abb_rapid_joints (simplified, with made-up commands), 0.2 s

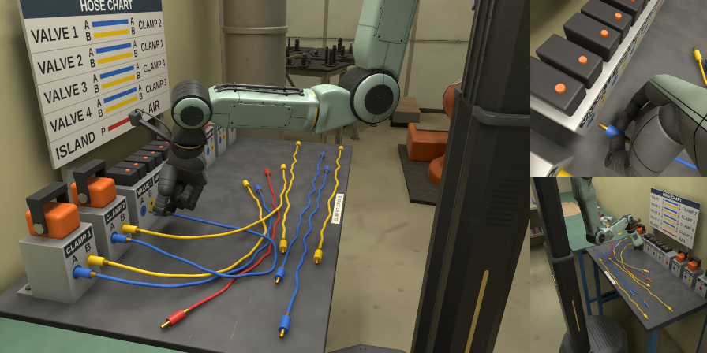R joints -25 2 94 -17 -89 121, 524 149 43, 27 41 -87, 4 -91 -42, 0, tips 23 42 129, 24 68 130, 8 54 75, -14 52 68. Torso joints 830. Base. Camera 154 866 462, 19 -90 -39, -98 -21 0
MoveAbsJ [-25.1,2.1,94.1,-17.4,-88.7,120.6], v10, fine, tool0;
g_MoveTo 0.4;
Set_thumb [23.1,41.6,129.0];
Set_index [24.4,68.3,130.3];
Set_middle [7.8,53.8,75.4];
Set_ring [-13.7,51.5,67.5];
Set_torso [830.1];
Set_base [0.0,0.0,0.0];

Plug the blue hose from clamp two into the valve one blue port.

MoveAbsJ [-25.0,2.8,93.2,-17.4,-88.5,120.5], v20, fine, tool0;
g_MoveTo 0.0;
Set_thumb [25.0,51.2,125.3];
Set_index [26.9,56.9,122.6];
Set_middle [7.8,53.8,75.5];
Set_ring [-13.7,51.5,67.6];
Set_base [0.1,0.0,0.0];
